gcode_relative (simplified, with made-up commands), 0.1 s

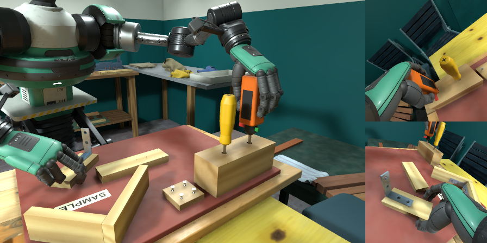R 394 -180 30, -10 37 -93, 89 45 8, 58, tips 15 10 124, 24 83 126, 7 83 125, -10 40 66, -22 39 59. L 684 104 168, 2 -1 -100, -95 31 -2, 41, tips 15 -23 125, 21 -81 125, 4 -77 126, -13 -76 122, -28 -69 109. Base. Camera 862 -392 312, -55 76 -33, 81 59 0

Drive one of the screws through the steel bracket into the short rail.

T1 G91 G1 X0.0 Y0.0 Z0.0 A0.0 B0.0 C0.0 S58.5
T2 G91 G1 X0.0 Y0.0 Z0.0 A0.0 B0.0 C0.0 S21.2
T2 M100 (thumb) 2.9 -15.9 -9.0
T2 M100 (index) 0.0 9.0 -3.0
T2 M100 (middle) 1.0 4.9 -2.4
